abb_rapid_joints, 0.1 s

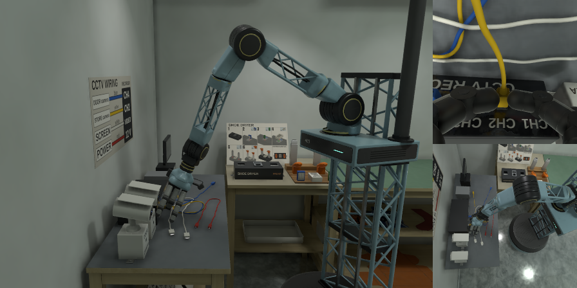R joints -1 55 -17 109 -52 -16 -27, 771 -159 54, 43 -7 -90, 26 97 4, 8, tips 0 -18 158, 30 94 177, 0 13 160, -30 94 176. Torso joints 607. Camera 1002 1164 611, -31 -93 -21, -95 32 1
MoveAbsJ [-0.5,55.3,-17.0,108.9,-52.1,-15.7,-26.8], vmax, fine, tool0;
g_MoveTo 7.7;
Set_thumb [0.0,-18.2,157.8];
Set_index [30.3,94.4,176.6];
Set_middle [0.0,12.8,159.9];
Set_ring [-30.3,94.1,176.4];
Set_torso [607.2];

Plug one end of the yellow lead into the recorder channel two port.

MoveAbsJ [0.5,55.3,-16.0,108.1,-53.7,-15.2,-26.8], vmax, fine, tool0;
g_MoveTo 0.0;
Set_thumb [0.0,-3.2,148.8];
Set_index [30.3,94.3,176.7];
Set_middle [0.0,-11.2,144.9];
Set_ring [-30.3,93.9,176.4];
